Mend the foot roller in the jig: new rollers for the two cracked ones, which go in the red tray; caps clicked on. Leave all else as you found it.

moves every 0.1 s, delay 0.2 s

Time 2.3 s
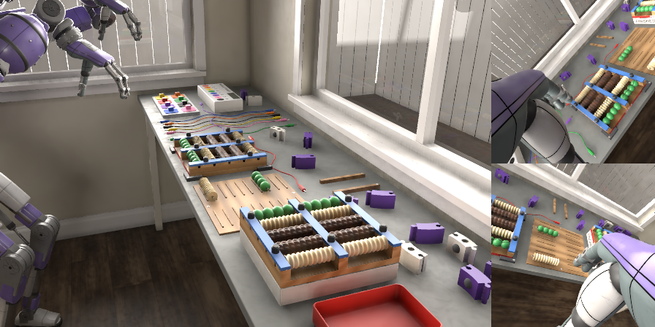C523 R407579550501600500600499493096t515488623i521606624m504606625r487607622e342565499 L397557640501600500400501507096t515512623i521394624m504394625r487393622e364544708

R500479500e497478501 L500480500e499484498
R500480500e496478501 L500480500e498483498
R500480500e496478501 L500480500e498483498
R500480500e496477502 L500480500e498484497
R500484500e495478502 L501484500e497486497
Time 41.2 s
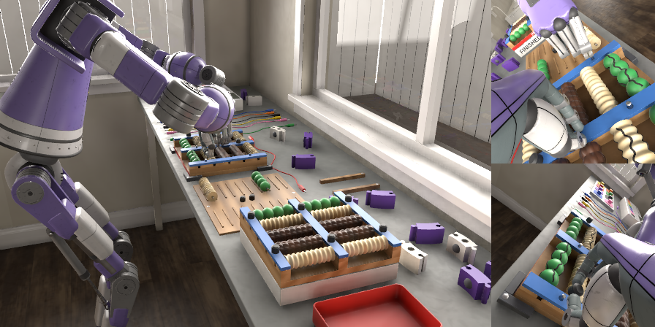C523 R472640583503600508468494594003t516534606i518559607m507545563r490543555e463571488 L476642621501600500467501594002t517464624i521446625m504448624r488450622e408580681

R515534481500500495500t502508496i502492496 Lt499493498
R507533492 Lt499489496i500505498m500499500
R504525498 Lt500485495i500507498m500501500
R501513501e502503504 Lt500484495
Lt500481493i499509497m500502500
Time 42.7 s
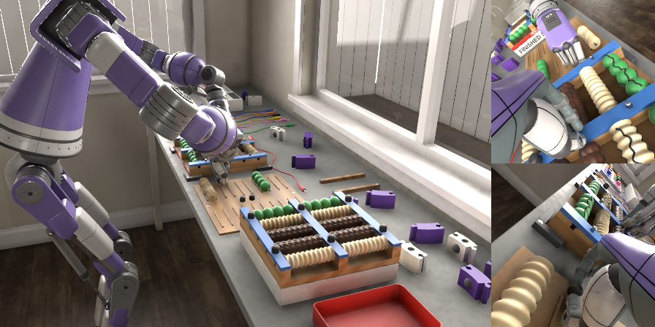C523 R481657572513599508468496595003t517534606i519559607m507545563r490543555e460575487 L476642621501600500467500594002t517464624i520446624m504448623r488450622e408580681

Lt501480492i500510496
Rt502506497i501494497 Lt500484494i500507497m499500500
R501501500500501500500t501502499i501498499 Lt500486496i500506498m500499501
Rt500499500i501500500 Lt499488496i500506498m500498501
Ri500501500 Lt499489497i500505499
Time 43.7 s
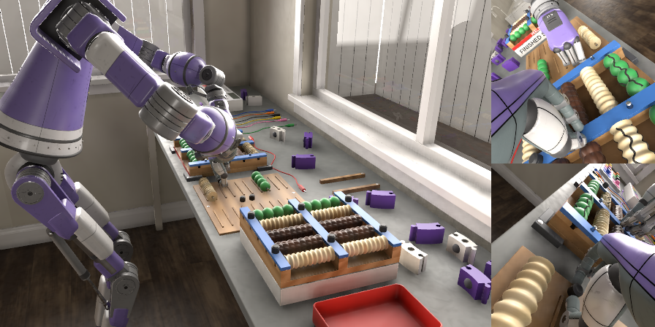C523 R480656572513599508468496595010t517529606i519565607m507544564r490543556e460574486 L476642621501600500467501594002t517463624i521446625m504448624r488450622e408580681

R502488500t500493500i498502500m500499507r500499505 Lt499492498i500504499m500499501
R503476502t500499500m500500506r500499505 Lt499489496i500505498
R508465508t500502500r500499504 Lt499488496i500506498m500501500
R514462516r500499503 Lm500500501
R525472528t500502499m500500501 Lm500500501
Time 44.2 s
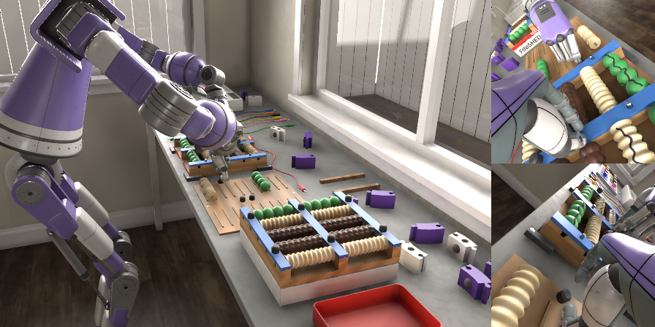C523 R481648573513599508468496595018t517523607i517568607m507543573r490541564e461571485 L476642621501600500467500594002t517464624i521446624m504448623r488450622e408580681

R534489538 Lt500487496
R539498544r500500501e525509546 Lm500499500
R536501546e523507549 Lt499488496
R526501549500500502500 Lt499489496i500505498
R515501553500500504500
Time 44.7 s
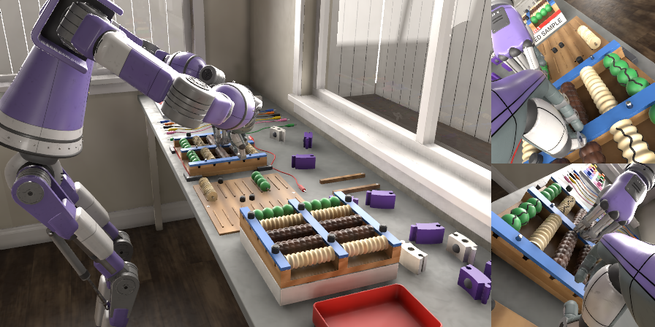C523 R497640591513599508468496595016t517525606i517568607m507543574r490540566e471573502 L476642621501600500467501594001t517463624i521446625m504448623r488450622e408580681

R501500555499500506500 Lt499488496
R491501554499500507500 Lt500484495i499508498m500501500
R486503553499499507500 Lt500481493i499510497m500502500
R487505546500499506500e501503544 Lt501480492
R491509532500500504500 Lt501482494i500508497
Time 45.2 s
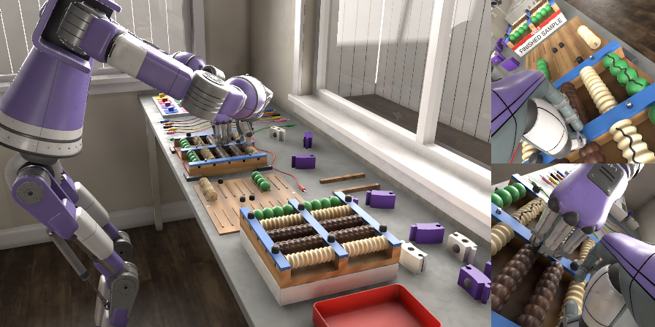C523 R495641621501600506468494594016t517525606i517568607m507543574r490540566e475577529 L476642621501600499467501594001t516464624i520446625m504449623r488450622e408580681

R496511518500500502500 Lt500486495i500506497m500499500
R500508506 Lt500490497i500504499m500497501
Lt499493498i500503499
Lt499494498i500503499m500497501
hold
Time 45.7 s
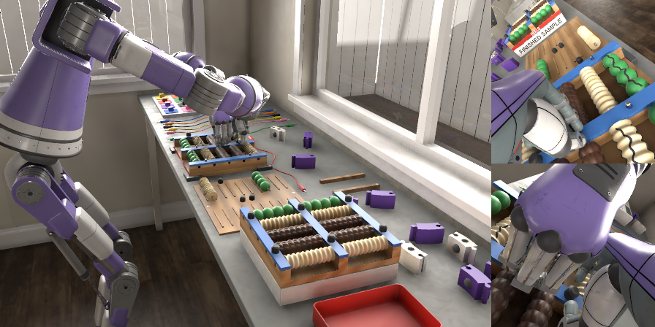C523 R493644628498600506468493594016t517525606i517568607m507543574r490540566e474578539 L476642621501600500467501594001t516464624i520446625m504448623r488450622e408580681

R501502500t500502500i500497500 Lt499492498m500498501
R501505500t501504500i501495500 Lt500488496i500505498m500500501
R501507500 Lt501482494i500509497m500501500
R501507500t500504500i500495500
R502505500i500495500
Ri500500501 Lt500484494i500508497
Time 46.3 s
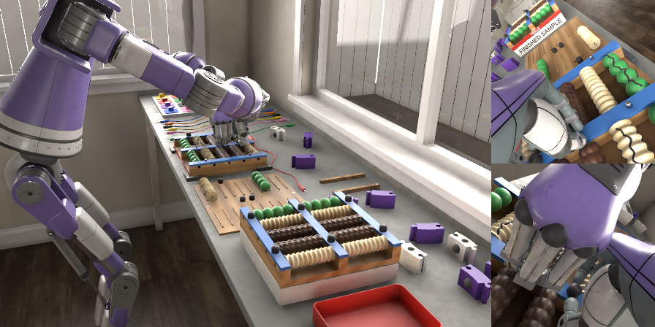C523 R493646627498600507468493594009t518529606i518563608m507543574r490540566e474579539 L476642621501600500467501594001t517463624i520446625m504449623r488450622e408580681

R502502500t500502500i500501500 Lt500486495i500506498m500499500
Rt500503501 Lt500489496i500505498
Rt500504500 Lt499490497i500504499m500498501
Rt500504500 Lt499491497
Rt500501499i500497499 Lt500487496i500506498m500500501
Rt501509495i502489495m500500498r500500498
Rt503518489i504481489m500500497r500500497
Rt504526482i506476483m500500497r500500497 Lt500488496i500505498m500499500
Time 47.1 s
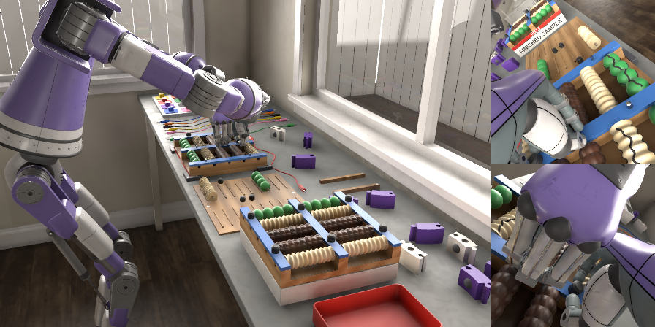C523 R493646627498600507468493594005t517533607i518563608m507543574r490540566e474579539 L476642621501600500467501594002t517464624i521446625m504448624r488450622e408580681

Ri505477484m500500497r500500497 Lt499489496
R501499500t504526482i506476484m500500497r500500497 Lt499490497i500504499
R501496500m500500497r500500497 Lt499489497i500505499
R501495500m500500497r500500497 Lt500485495i500507498m500501500
R501493500i506476482m500500497r500501497 Lm500501500
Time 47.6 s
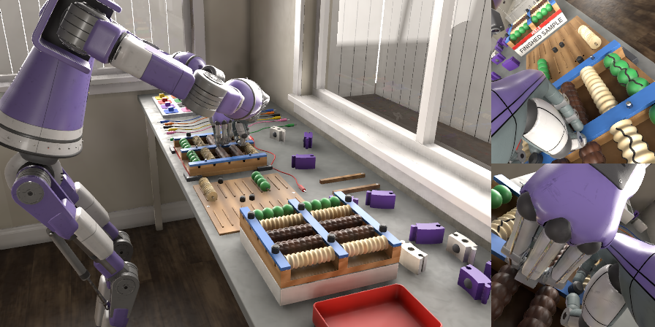C523 R493646627498600506468494595003t517535607i518562608m507543568r490540561e474579539 L476642621501600500466501594002t517464624i521446625m504448623r488450622e408580681

R501492500 Lt499486495
R501494500t504525481i506474481m500500497r500501498 Lt499488496i499505498m500499500
R501498501t503518488i504484490r500501498 Lt499490497i500504499m500498501
Rm500501498 Lt499491497i500503499
R501500500t499494503i499502504m499500510r500498509
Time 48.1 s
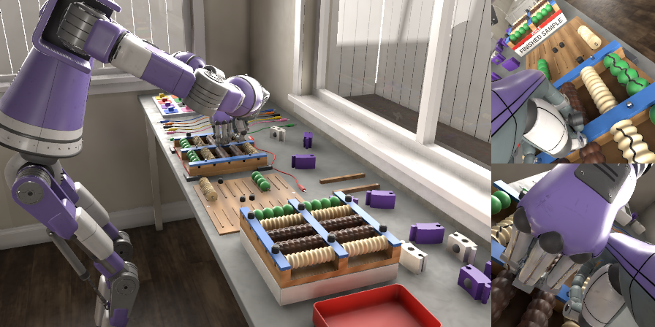C523 R493643627498600507468493594000t519542603i520553603m507543564r490542557e475578538 L476642621501600500467501594002t517464624i521446625m504448623r488450622e408580681

Rt499500502i500499503
Rt499501502i500498503r500499508 Lt499490497i500504499
Rt501506497i501495497m500501502r500501502 L501501501500500500500t499488496i500505498m499500500
Rt503517489i504484489m500500498r500501498
Rt505525480i506477480m500500497r500500497
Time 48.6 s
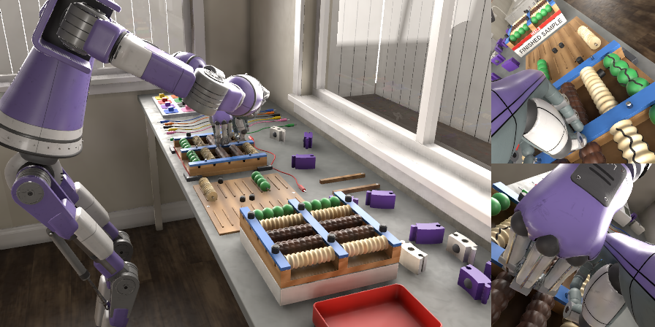C523 R493643627498600507468493594000t517541606i519553608m506543573r490540566e475578538 L476642621501600500467501594002t517464624i521446625m504448624r488450622e408580681

Rt505525480m500500497r500500497
Rm500500497r500500497
Rt505523480i506479481r500500497 L501501499
R500500500t504517485i505484486r500500499 L500493499
R500499500t501502495i501500495m500500502r500500502 L500480500
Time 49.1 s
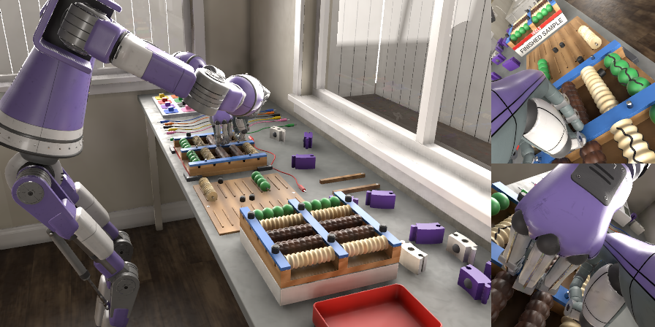C523 R493642627498600507468493594000t517543605i519552607m506543569r490541562e475578538 L476642621501600499466501594001t517463624i521445625m504448624r488450622e408580681

R500497500t500484500i499516500m500500505r500500505 L496472512
R499497500t499480502i498520502 L490474528t499503502i500497501m500496502r500495500
R499497500t499481505m500500502 L485484543r500494500
R500497500t500491501i499507501m500500501r500500501 L484493547
Rt500498500i499501500 L489500531
